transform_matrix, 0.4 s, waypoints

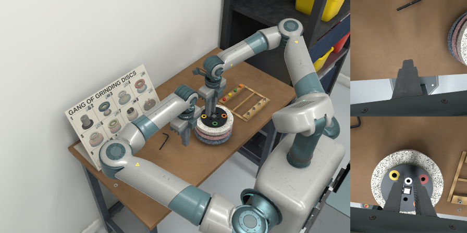R 526 -233 124, 0 0 -100, -8 -100 0, 22. L 490 -11 147, 0 0 -100, 0 -100 0, 0. Base. Camera -75 694 1275, 45 -51 -73, -77 -64 -2
right matrix: 0.997 -0.077 0.001 0.526 -0.077 -0.997 0.003 -0.233 0.000 -0.003 -1.000 0.124; gripper: 0.022
left matrix: 1.000 -0.004 -0.001 0.490 -0.004 -1.000 -0.001 -0.011 -0.001 0.001 -1.000 0.147; gripper: 0.000
base: 0.000 0.000 0.000

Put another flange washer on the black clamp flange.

right matrix: 0.997 -0.077 0.003 0.526 -0.077 -0.997 0.005 -0.233 0.002 -0.005 -1.000 0.135
left matrix: 1.000 -0.004 0.000 0.490 -0.004 -1.000 -0.002 -0.011 0.000 0.002 -1.000 0.148
